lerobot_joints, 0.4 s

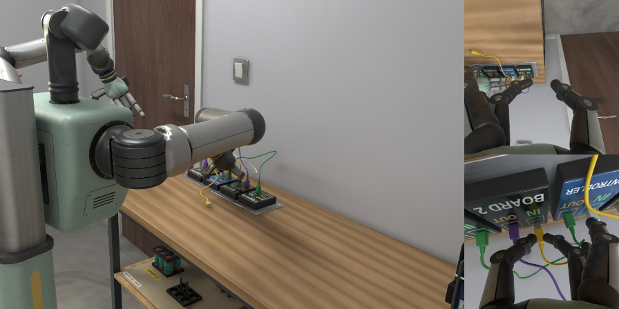R joints 93 8 -101 78 -65 -40 81, 729 7 850, 73 -4 -68, 20 97 15, 9, tips 0 -17 144, 23 78 145, 0 9 146, -23 78 145. L joints 146 69 -120 113 -79 16 25, 529 361 1039, 41 -15 -90, 34 94 0, 29, tips 0 24 145, 23 -102 129, 0 -23 146, -23 -99 132. Torso joints 602. Base. Camera -530 -946 1427, 75 59 -30, 62 -78 4
{"right_j1.pos": 92.9, "right_j2.pos": 7.7, "right_j3.pos": -100.7, "right_j4.pos": 78.5, "right_j5.pos": -65.2, "right_j6.pos": -40.5, "right_j7.pos": 81.1, "right_grip.pos": 7, "right_thumb_x.pos": 0.0, "right_thumb_y.pos": -17.0, "right_thumb_z.pos": 144.3, "right_index_x.pos": 23.0, "right_index_y.pos": 77.5, "right_index_z.pos": 145.1, "right_middle_x.pos": 0.0, "right_middle_y.pos": 9.5, "right_middle_z.pos": 145.9, "right_ring_x.pos": -23.0, "right_ring_y.pos": 77.9, "right_ring_z.pos": 144.7, "left_j1.pos": 146.4, "left_j2.pos": 68.7, "left_j3.pos": -120.5, "left_j4.pos": 113.4, "left_j5.pos": -79.4, "left_j6.pos": 16.2, "left_j7.pos": 25.1, "left_grip.pos": 23, "left_thumb_x.pos": 0.0, "left_thumb_y.pos": 24.2, "left_thumb_z.pos": 144.8, "left_index_x.pos": 23.0, "left_index_y.pos": -102.2, "left_index_z.pos": 129.3, "left_middle_x.pos": 0.0, "left_middle_y.pos": -22.8, "left_middle_z.pos": 146.4, "left_ring_x.pos": -23.0, "left_ring_y.pos": -99.5, "left_ring_z.pos": 131.9, "t1.pos": 602.3, "forward.pos": 0.0, "left.pos": 0.0, "turn_left.pos": 0.0}

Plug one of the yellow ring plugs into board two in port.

{"right_j1.pos": 92.1, "right_j2.pos": 7.6, "right_j3.pos": -101.3, "right_j4.pos": 78.1, "right_j5.pos": -64.1, "right_j6.pos": -41.0, "right_j7.pos": 80.5, "right_grip.pos": 0, "right_thumb_x.pos": 0.0, "right_thumb_y.pos": 17.8, "right_thumb_z.pos": 122.7, "right_index_x.pos": 23.0, "right_index_y.pos": 77.4, "right_index_z.pos": 145.2, "right_middle_x.pos": 0.0, "right_middle_y.pos": -37.2, "right_middle_z.pos": 106.3, "right_ring_x.pos": -23.0, "right_ring_y.pos": 77.4, "right_ring_z.pos": 144.9, "left_j1.pos": 146.4, "left_j2.pos": 68.7, "left_j3.pos": -120.5, "left_j4.pos": 113.3, "left_j5.pos": -79.4, "left_j6.pos": 16.2, "left_j7.pos": 25.1, "left_grip.pos": 24, "left_thumb_x.pos": 0.0, "left_thumb_y.pos": 23.9, "left_thumb_z.pos": 144.9, "left_index_x.pos": 23.0, "left_index_y.pos": -101.4, "left_index_z.pos": 129.8, "left_middle_x.pos": 0.0, "left_middle_y.pos": -22.5, "left_middle_z.pos": 146.7, "left_ring_x.pos": -23.0, "left_ring_y.pos": -103.4, "left_ring_z.pos": 128.0, "t1.pos": 602.2, "forward.pos": -0.1, "left.pos": 0.0, "turn_left.pos": 0.0}
